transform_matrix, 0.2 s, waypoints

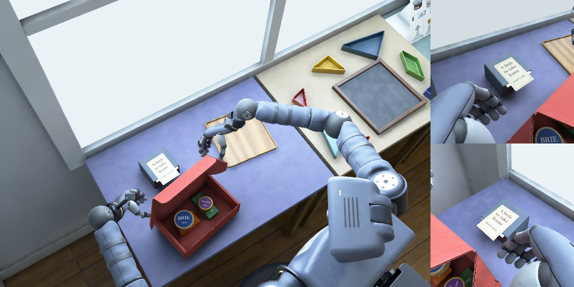R 587 -44 204, -40 46 -79, 90 38 -23, 50, tips 15 14 124, 21 80 125, 4 80 125, -13 80 122, -28 82 109. L 592 255 204, -42 -45 -79, -88 41 23, 50, tips 15 -14 125, 21 -80 125, 4 -79 126, -12 -80 122, -28 -82 109. Base. Camera 63 472 1603, 34 -35 -87, -68 -74 3
right matrix: -0.194 0.897 -0.397 0.587 0.801 0.379 0.463 -0.044 0.566 -0.228 -0.792 0.204; gripper: 0.050; thumb: 0.015 0.014 0.124; index: 0.021 0.080 0.125; middle: 0.004 0.080 0.125; ring: -0.013 0.080 0.122; little: -0.028 0.082 0.109
left matrix: -0.214 -0.883 -0.417 0.592 -0.793 0.407 -0.454 0.255 0.571 0.233 -0.787 0.204; gripper: 0.050; thumb: 0.015 -0.014 0.125; index: 0.021 -0.080 0.125; middle: 0.004 -0.079 0.126; ring: -0.012 -0.080 0.122; little: -0.028 -0.082 0.109
base: 0.000 0.000 0.000

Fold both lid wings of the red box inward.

right matrix: -0.186 0.903 -0.387 0.564 0.802 0.367 0.470 -0.010 0.567 -0.223 -0.793 0.204; gripper: 0.051; thumb: 0.015 0.014 0.125; index: 0.021 0.079 0.125; middle: 0.004 0.079 0.125
left matrix: -0.212 -0.886 -0.413 0.573 -0.793 0.403 -0.457 0.218 0.572 0.230 -0.787 0.204
base: 0.000 0.000 0.001
